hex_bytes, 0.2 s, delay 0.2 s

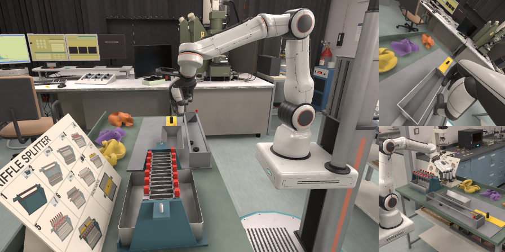R -50 321 1007, 0 100 1, -26 -1 96, 14, tips 24 42 154, 25 91 157, 9 62 106, -14 58 94, -30 55 85. Base. Camera 509, 0 35 94, 100 -1 0

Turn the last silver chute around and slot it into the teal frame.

77298C80A7F67EB9D2E6E800800800800800800800800800800800800800800800800800800
